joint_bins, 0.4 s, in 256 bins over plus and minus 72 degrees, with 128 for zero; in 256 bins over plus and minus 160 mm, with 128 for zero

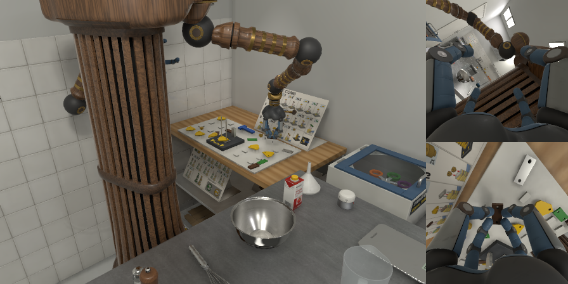R joints 63 82 -127 103 71 -56 -105, 564 -397 939, 0 0 -100, -89 46 0, 24, tips 0 -22 176, 22 5 176, 4 22 176, -22 -5 176. L joints -48 -36 51 141 136 -82 130, 258 91 1388, -25 -92 30, 38 19 90, 138, tips 0 79 179, 78 0 179, 0 -79 179, -78 0 179. Torso joints 573. Base. Camera -1034 -995 1714, 76 48 -44, 52 -85 -2

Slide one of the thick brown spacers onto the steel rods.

127 130 134 148 122 116 165 12 128 128 128 128 128 128 128 128 128 128 128 128 128 128 128 128 128 128 128 180 128 128 128 128 128 128 128 128 128 128 128 128 128 128 128 128
